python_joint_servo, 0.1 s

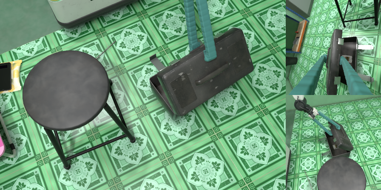R joints -23 58 128 26 -43 85, 874 214 296, 60 -7 -80, -80 -9 -59, 78. Torso joints 189. Camera 1339 -231 1315, -36 14 -92, 44 90 -4
arm.servo_j([-0.400, 1.020, 2.234, 0.446, -0.746, 1.477])
arm.gripper.move(0.078)
torso.move(0.189)

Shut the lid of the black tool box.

arm.servo_j([-0.415, 1.121, 2.321, 0.359, -1.055, 1.618])
